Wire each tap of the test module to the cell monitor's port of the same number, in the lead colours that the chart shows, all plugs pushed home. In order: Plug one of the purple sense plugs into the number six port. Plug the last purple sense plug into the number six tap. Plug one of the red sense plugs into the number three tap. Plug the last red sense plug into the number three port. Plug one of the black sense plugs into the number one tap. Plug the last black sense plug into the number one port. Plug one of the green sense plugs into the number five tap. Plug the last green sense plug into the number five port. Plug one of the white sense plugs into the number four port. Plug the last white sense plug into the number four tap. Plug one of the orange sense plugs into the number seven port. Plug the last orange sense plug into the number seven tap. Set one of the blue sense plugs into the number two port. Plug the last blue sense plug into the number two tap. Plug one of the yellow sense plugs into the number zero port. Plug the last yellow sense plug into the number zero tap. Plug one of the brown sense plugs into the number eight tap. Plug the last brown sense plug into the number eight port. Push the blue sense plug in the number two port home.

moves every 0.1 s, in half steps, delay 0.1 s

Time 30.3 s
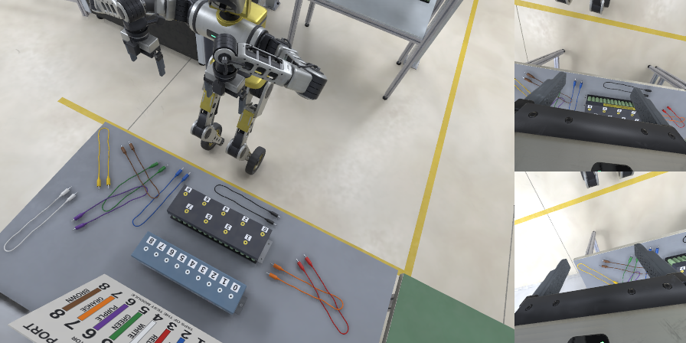C562 R423701452500600500587500451110e382678502 L492697414500600500587500451110e557673420

hold
R500496500 L500496500
R500484500e500484500 L500484500e500484500
R500468500e500466500 L500468500e500466500
R500456500e500456500 L500456500e500456500
R500448500e503454500 L500448500e497454500
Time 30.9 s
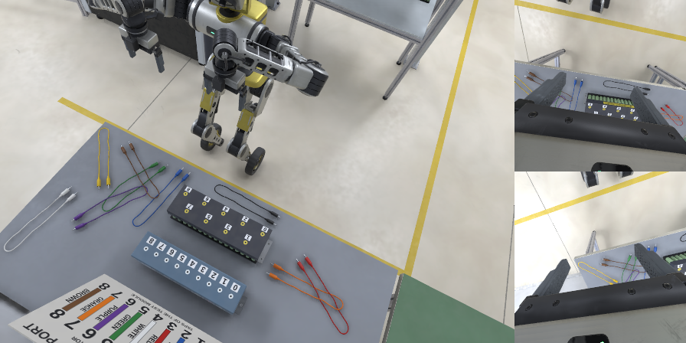C562 R423695452500600500587500451110e382671502 L492690414500600500587500451110e557667420

R500450500e503456500 L500450500e497456500
R500458500e500460500 L500458500e500460500
R500462500e500460500 L500462500e500460500
R500462500e500462500 L500462500e500460500
R500462500e500462500 L500462500e500462500
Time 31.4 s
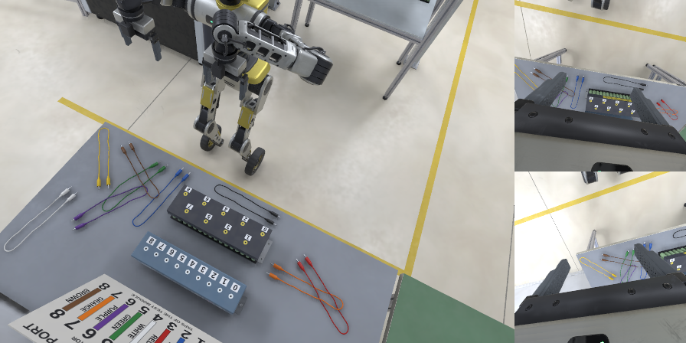C562 R423682452500600500587500451110e382659502 L492678414500600500587500451110e556655420

R500464500e500462500 L500464500e500462500
R500472500e497466500 L500472500e503466500
R500486500e496478502 L500484500e504478498
L500496500
hold
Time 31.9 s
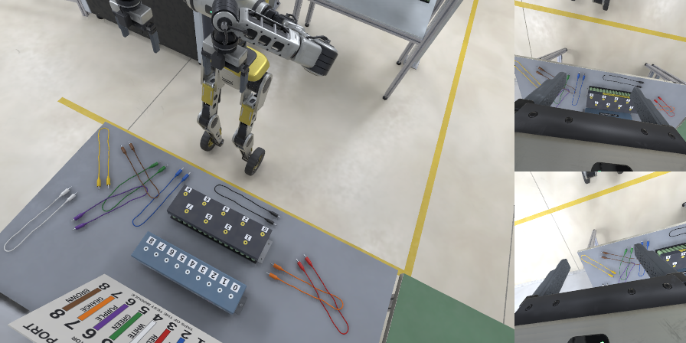C562 R423676452500600500587500451110e382652502 L492672414500600500587500451110e557648420

R500498500
hold
hold
B500500503
B500500510
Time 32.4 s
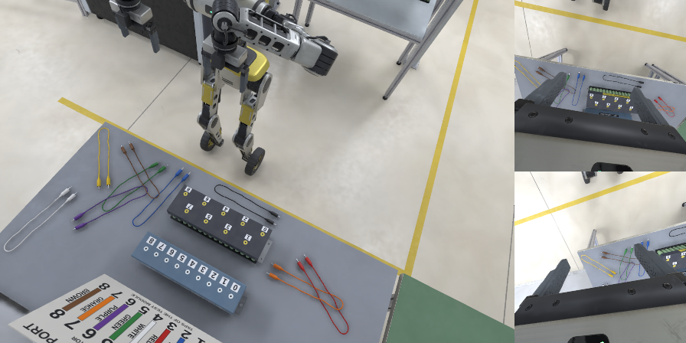C562 R424676452500600500587500451110e382652502 L492672414500600500587500451110e557648420

B500500520
B500500530
R501500499 L503500500 B500500538
B500500546
B500500554
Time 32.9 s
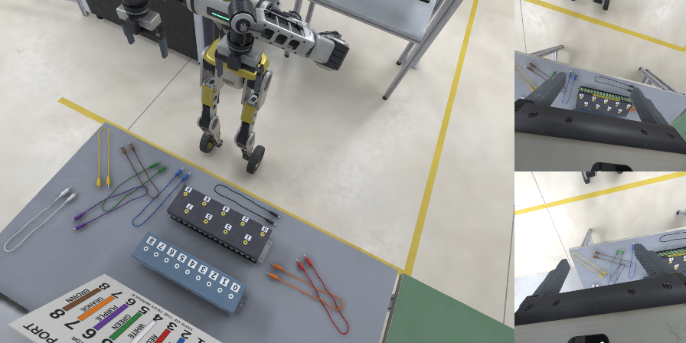C562 R433676444500600500593500463110e386652488 L506672415500600500593500463110e569648429

B500500560
R503500500 B500500566
B499500571
L503500500 B499500574
B500500577
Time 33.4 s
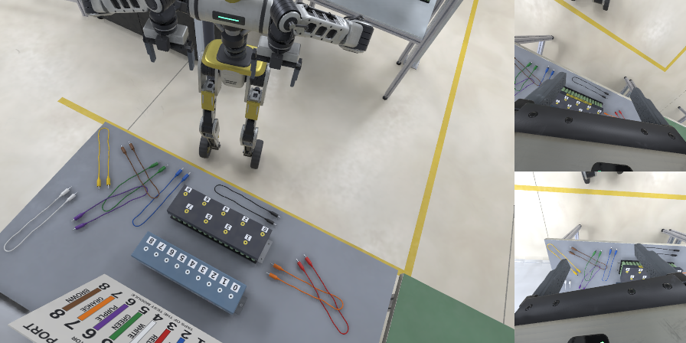C562 R456676430500600500599500488110e399652461 L534672421500600500599500488110e592648452

B500500579
B500500579
B500500577
B500500576
B500500573
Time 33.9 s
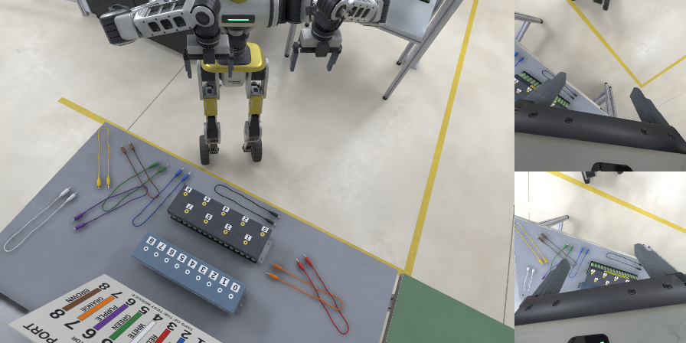C562 R483676423500600500599500515110e417652439 L560672436500600500599500515110e606648477

B500500569
B499500563
B499500557
L497498500 B500500550
R499500499 B500500542
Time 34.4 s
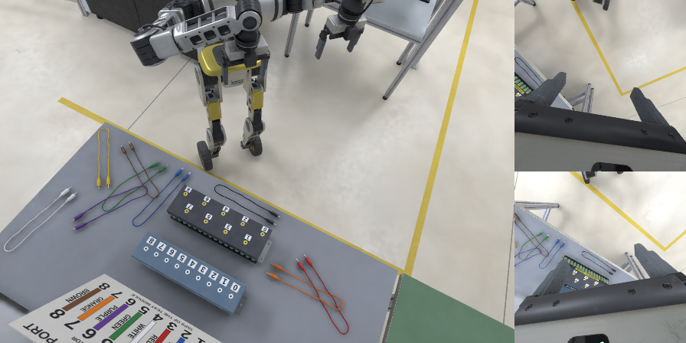C562 R510676424500600500591500541110e445652420 L581672456500600500591500541110e615648512

B500500534
B500500525
L499500499 B500500516
R499500499
B505500496
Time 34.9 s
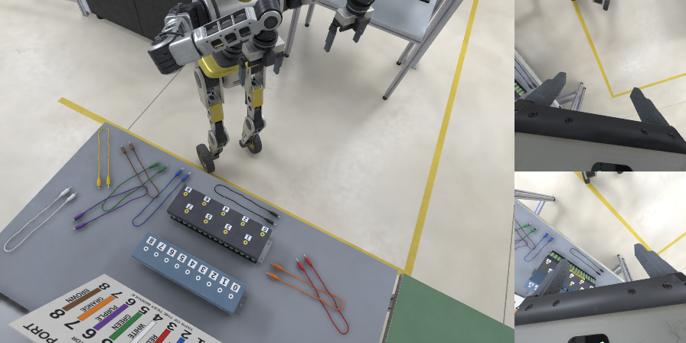C562 R518676425500600500587500548110e453652416 L586672463500600500587500548110e615648522

B514500486
B524499475
R500502494 L501502493 B534499464
B543498455
B550498448
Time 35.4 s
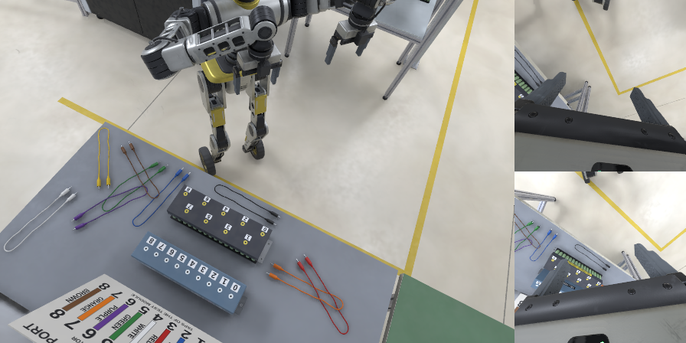C562 R513676410500600500592500538110e448652408 L585671440500600500592500538110e620648495

B556497441
L500502497 B560497436
B564496432
B565495430
B565495431
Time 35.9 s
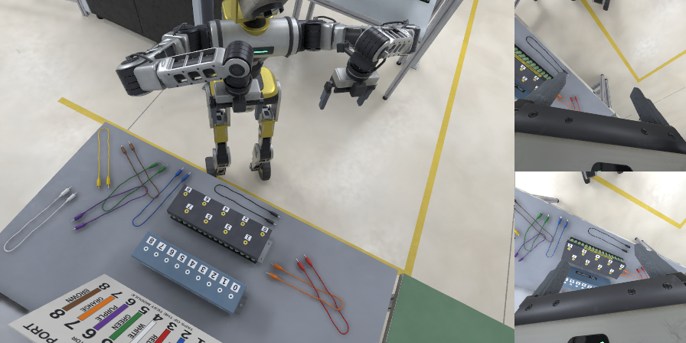C562 R497676377500600500599500514110e433652392 L574672388500600500599500514110e622648433

R497500500 B563496433
B560497436
B555497441
B549497448
B541498456
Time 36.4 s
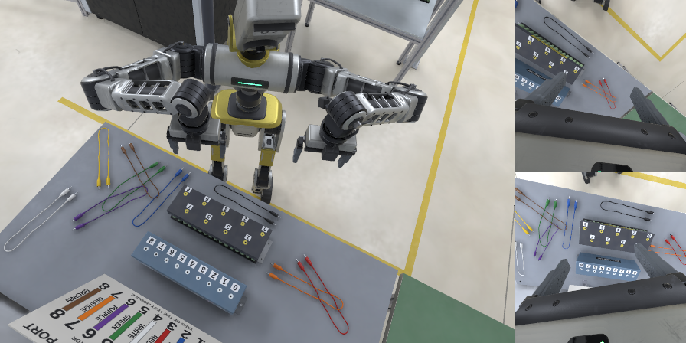C562 R476676353500600500600500492110e419652382 L554672347500600500600500492110e612648384

B533499465
R503498503 B523500476
L503498503 B513500486
R503498503 L503498506
L503498506
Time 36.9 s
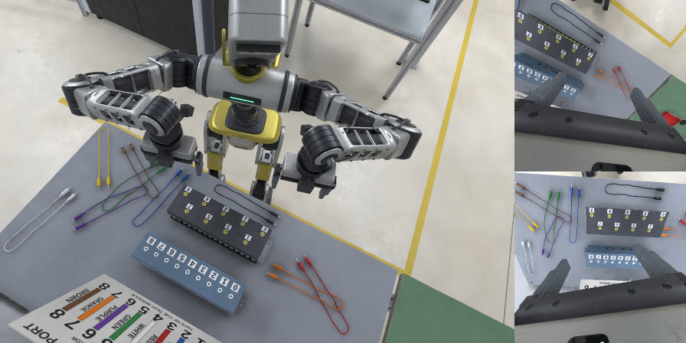C562 R465676343500600500598500482110e410652377 L542672330500600500598500482110e601648357

hold
hold
hold
hold
hold
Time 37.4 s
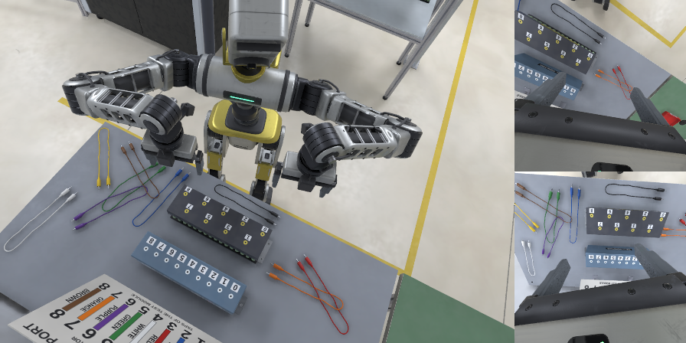C562 R465676344500600500598500482110e410652377 L542672330500600500598500482110e602648357

R476514497499504501489e481494518 L508520491501516501486e510502507
R450530493496510504474e464488537 L516542479504536504470e519506512
R424546488495516509500e453484555 L521560471507554507500e523514510
R407558486492520512488e449494559 L525572466509568511487e523532502
R400564485491522510500e449516554 L527578465508576512500e522548493
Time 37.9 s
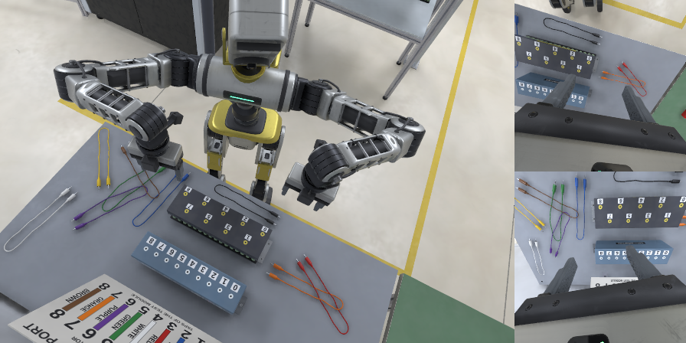C562 R450686341494600496596505471072e400650388 L547684324496600506584507446067e607652358

R399566484489524512488 L527580465505578515488e518552492
R399568484489526512500 L525580466505578518500e515550492
R400568485488524511490 L525580466505578518489
R401568484485524511500 L525582466501578520500
R401570484486524512489 L525584466500576521488
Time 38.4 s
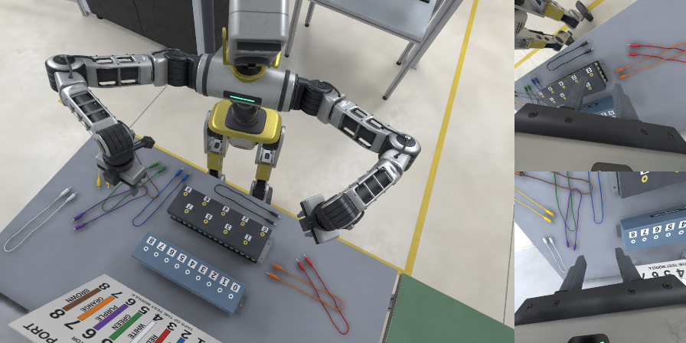C562 R424703337483598489587509451050e390658398 L553704316488598517530520407044e610663356

R403570485488524511500 L525586466498574523500
R403572485486524509489 L524588468500574524493e492540488
R406574485483522509500 L524588468498574526500e488538486
R407576486483522509497 L523592469494572527500e487538488
R410578486483522509500e490528523 L523598472494568527500
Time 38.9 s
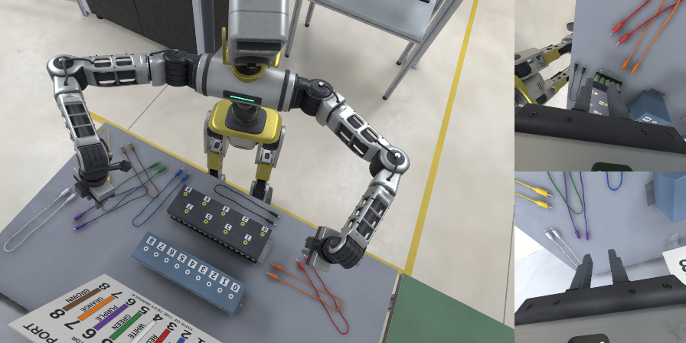C562 R395726333469593480571509430025e382671410 L561732306480594528451516414025e608678352

R413580486483522506500 L521600473494564527500
R417584484483520506500 L516600477494554524500
R423590487483518506500 L513600482495540520500
R437590489486516506500 L507580490496522510500
R453588492489512503500 L504556496497508503500
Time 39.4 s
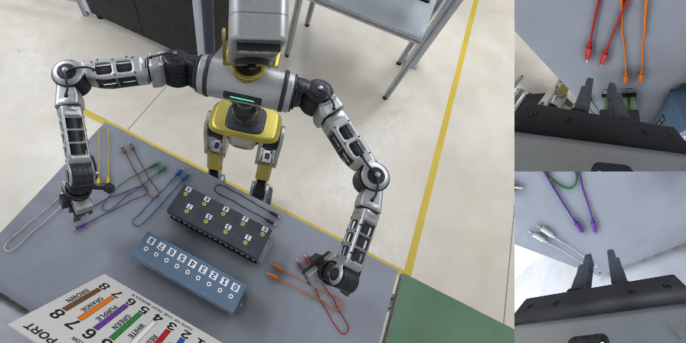C562 R373750330459588475556502417025e382679411 L565758300476590535418500443025e599691348

R474570493493506502500 L501526499
R490548496
R500524497 L499500499
hold
hold
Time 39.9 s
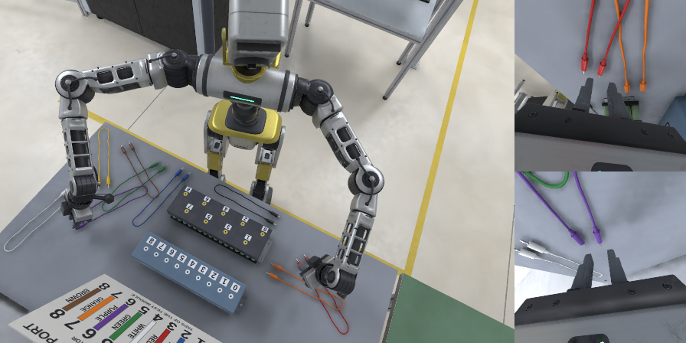C562 R369761329458587473554500416025e382683408 L565762300476591535418500443025e598693348

hold
R500500500
R500504500500500500491
R504524501
R507544501500502500500
R506546503
R503538503
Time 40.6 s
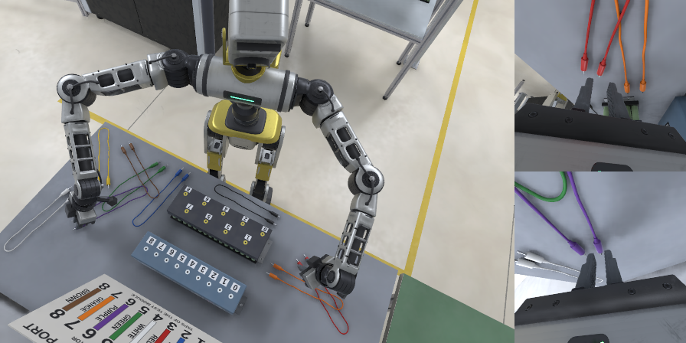C562 R370768329457587474553500415016e383685407 L565762300476591535418500443025e598693348

R501526501
R501512499
R500504500
hold
R500500500500500500484
hold
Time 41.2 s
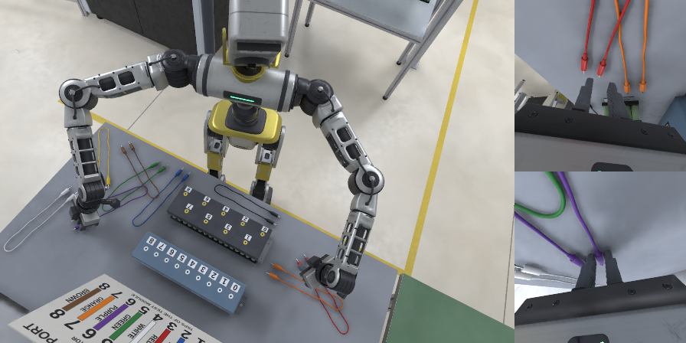C562 R370773330457586473553500415016e384687405 L565762300476591535418500443025e598693348

hold
hold
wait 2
R501474499
R508442497499502499500e493472510
R525416490491510492500
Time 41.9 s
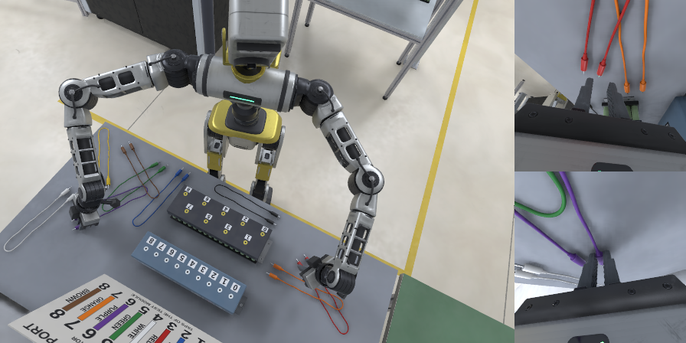C562 R371769329458586473553500415012e383684406 L565762300476591535418500443025e598693348

R543406482482518484500
R558412477473528476500
R571422472464536468500
R579434466461540462500
R580444465461542457500
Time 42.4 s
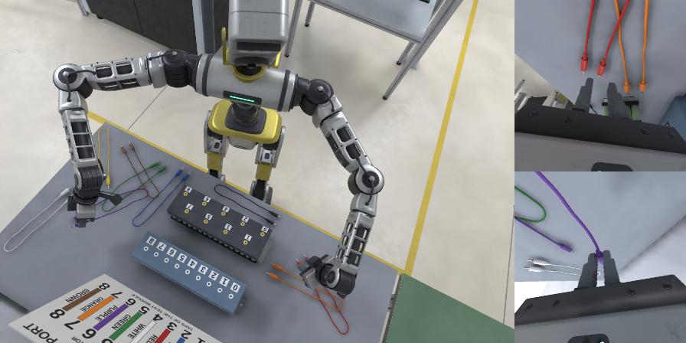C562 R386745323468586461527469409012e382679411 L565762300476591535418500443025e598693348

R586454465462542452500
R588460466465542449500
R588464466468542446500
R588468466470542443500e505502480
R589472464474540442500e506500476
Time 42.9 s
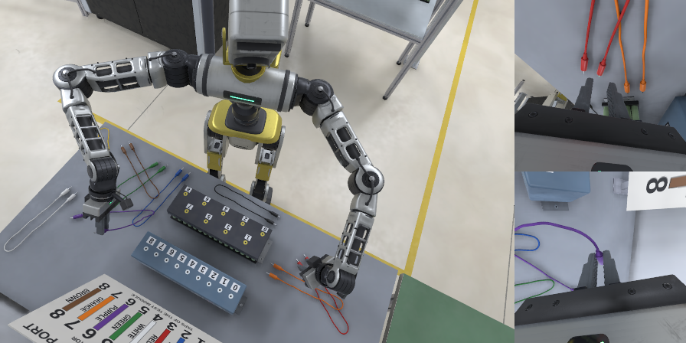C562 R407734315486581443475442423012e382680409 L565762300476591535418500443025e598693348

R589476464477538439500
R590480466480536436500
R590486466483536433500
R590494466485534433500
R589502467488530433500
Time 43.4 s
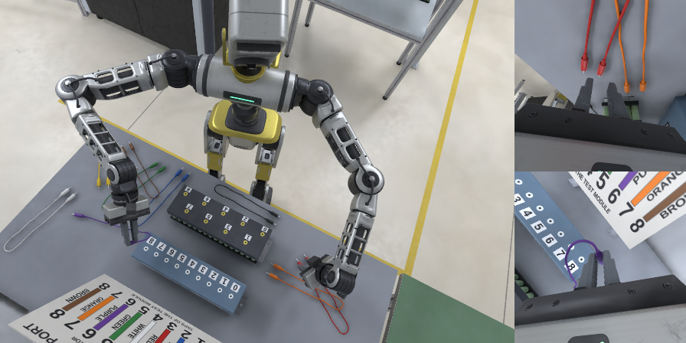C562 R432728305508569428421461454012e385683402 L565762300476591535418500443025e598693348

R582518469491524441500
R570534474494516456500e525546469
R544542484497508476500
R519542493
R506524500
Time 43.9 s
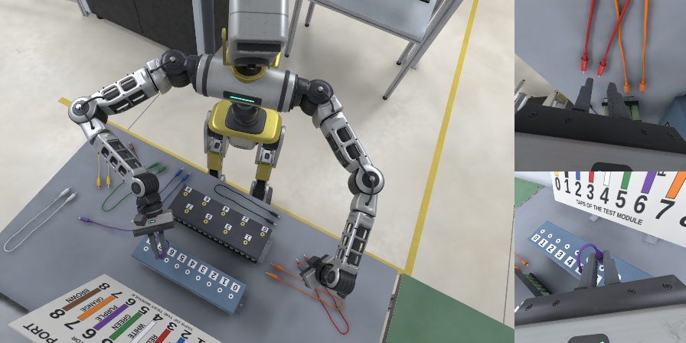C562 R453735297523557421404500472012e392696393 L565762300476591535418500443025e598693348

R501508501
hold
hold
hold
hold
R500502500497502500500
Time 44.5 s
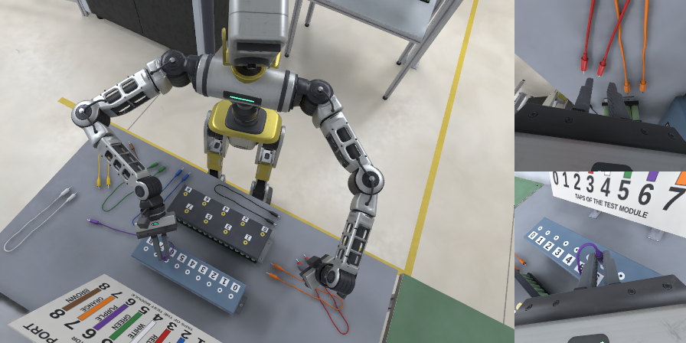C562 R453737297523557421404500472012e392697393 L565762300476591535418500443025e598693348

R500506500496502499500
R500508500
R499510501
R500510500
R500512500
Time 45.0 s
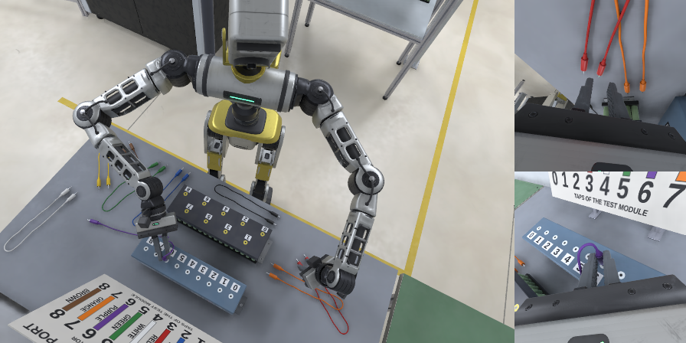C562 R453739297523555420404500473012e392699394 L565762300476591535418500443025e598693348

hold
hold
hold
R500516500
R500524500
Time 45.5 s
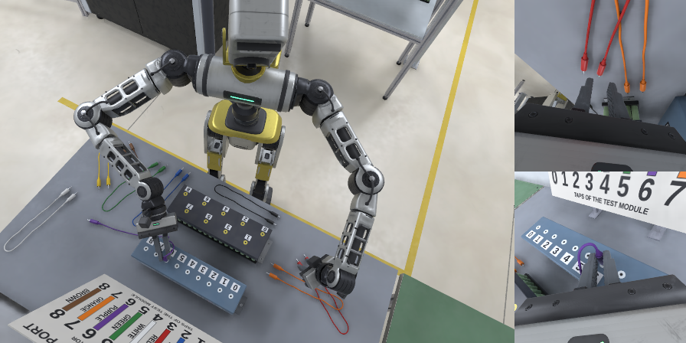C562 R453740297523555419404500473012e392700394 L565762300476591535418500443025e598693348

R500524500
R499526499
R499526499
hold
R501520499
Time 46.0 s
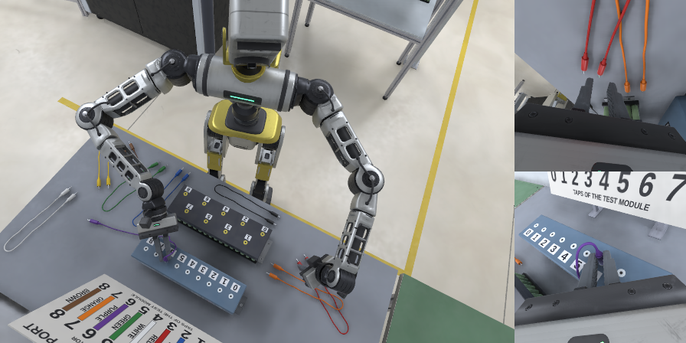C562 R453742297523553419404500473012e393702394 L565762300476591535418500443025e598693348

hold
hold
R501510499
R500500500
R500498500
hold
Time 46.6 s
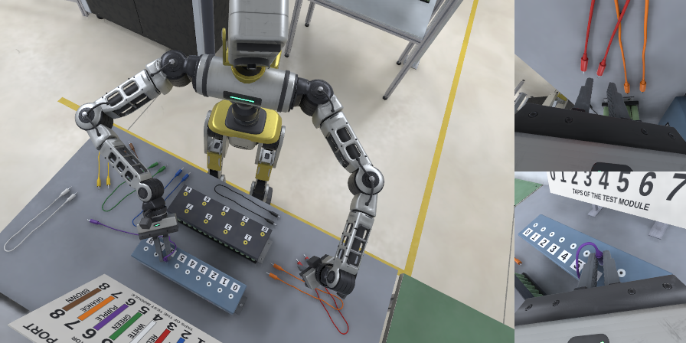C562 R453742297523555420404500473012e393701394 L565762300476591535418500443025e598693348

hold
hold
R500498500500500500514
R499496501500500500511
R494480522
R486462542e474468528
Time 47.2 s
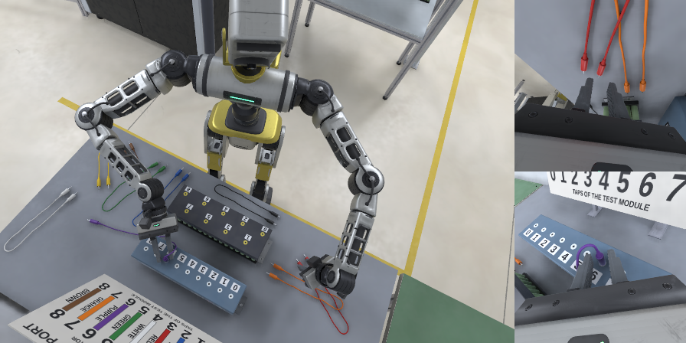C562 R453741298523555420404500473023e391700395 L565762300476591535418500443025e598693348

R484436550503500506500e470450530
R481422548506498514500e474444525
R467436540514494523500e480446522
R448464534520490532500
R421496534526486543500
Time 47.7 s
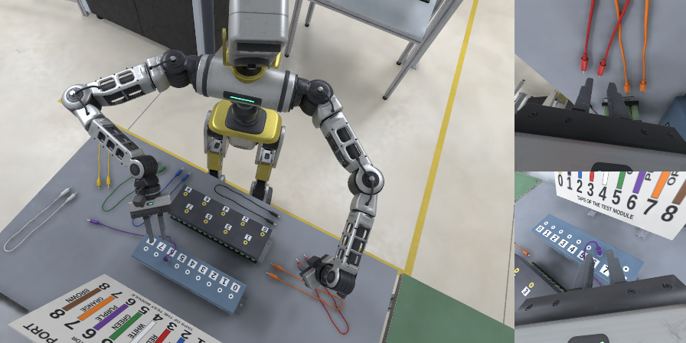C562 R446724310517563424405489470023e385686403 L565762300476591535418500443025e598693348

R400520536534482552503
R397532536541478556500
R398538535545474554500
R400542533551470551500
R401540535553468548500e506486478
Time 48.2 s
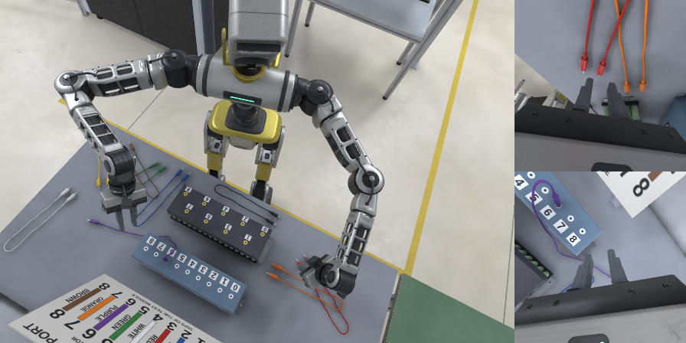C562 R422730319495586449424464446026e383681406 L565762300476591535418500443025e598693348

R401542535556468543500e509488475
R401544535557468538500e510496471
R401552535557468533500e511504470
R404558532552470526500e514510470
R419568527543476518500
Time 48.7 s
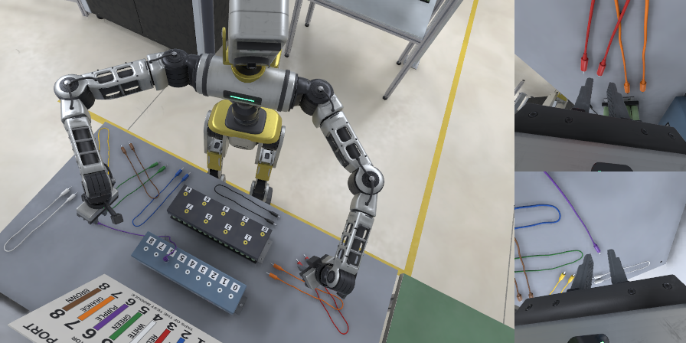C562 R394743329469595493459480411026e386680399 L565762300476591535418500443025e598693348

R440576521532484513500
R467570510516492506500
R489554503
R500528500
R500508500500500500500
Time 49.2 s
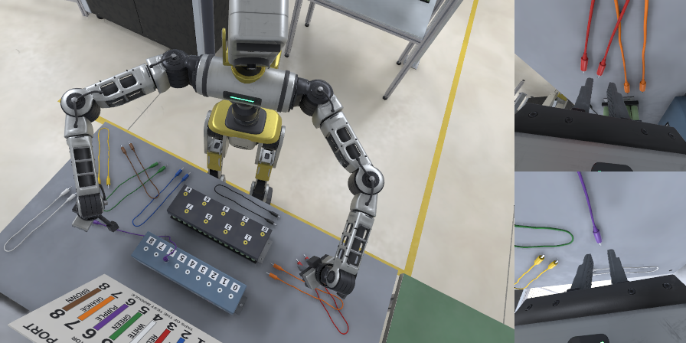C562 R381761334460591512472500404026e389686394 L565762300476591535418500443025e598693348

hold
hold
R504522498
R504546498
R501550499 L500500500
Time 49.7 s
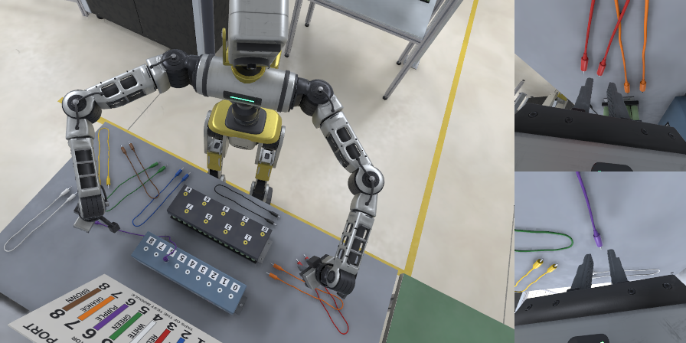C562 R381765334460591512472500404026e391688392 L565762300476591535418500443025e598693348

R500540497
R501524499
R500512500
hold
hold
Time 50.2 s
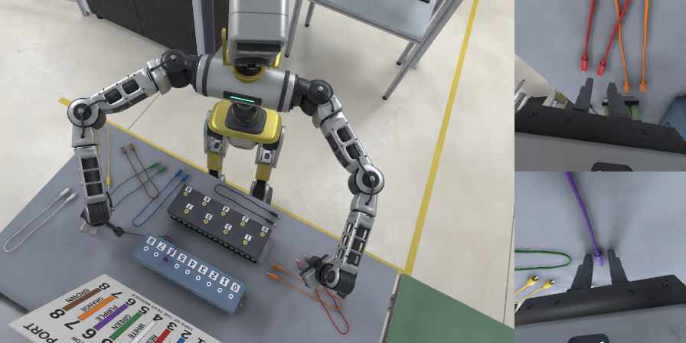C562 R381773333460591512472500404026e392691391 L565762300476591535418500443025e598693348

R500502500500500500474
hold
hold
hold
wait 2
R503472503
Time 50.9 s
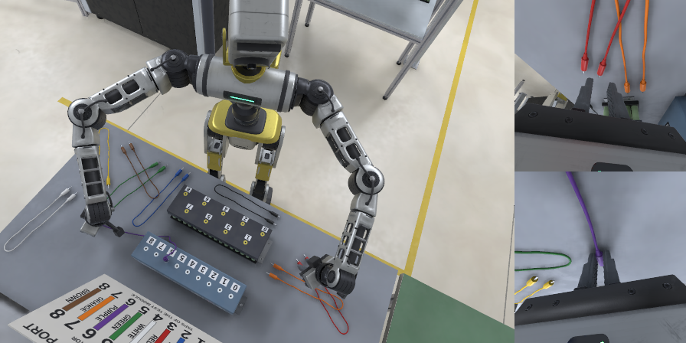C562 R381773333460591512472500404011e392691391 L565762300476591535418500443025e598693348

R507440504499500499500
R519412509496502496500
R531396517495506493500
R544392523485514489500
R555398528475522488500
